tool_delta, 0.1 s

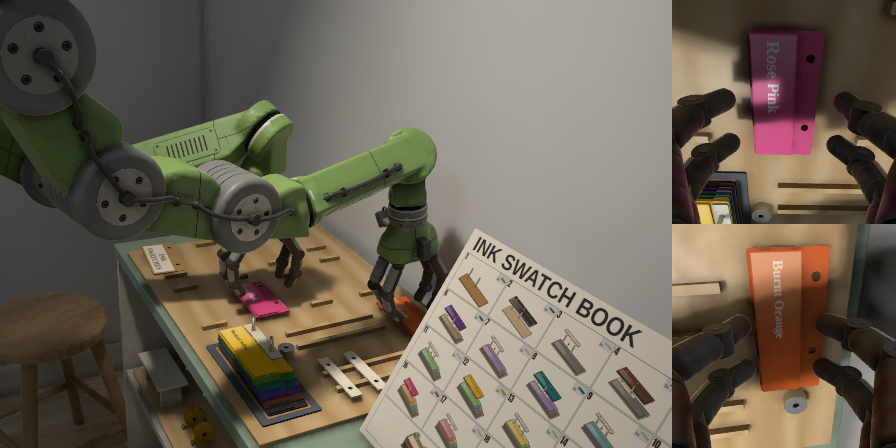R 149 583 1097, 11 99 6, 88 -12 47, 44, tips 19 -30 146, 18 30 147, -18 30 146, -18 -30 146. L -94 572 1138, 0 100 0, 88 0 48, 68, tips 18 42 147, 18 -42 147, -18 -42 147, -18 42 147. Base. Camera 1368, 2 38 93, 100 -5 0

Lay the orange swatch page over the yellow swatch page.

R502506499507500500501t500500500i500500500m500500500r500500500 L500500500500500500501t500501500i500499500m500499500r500500500 B500500500
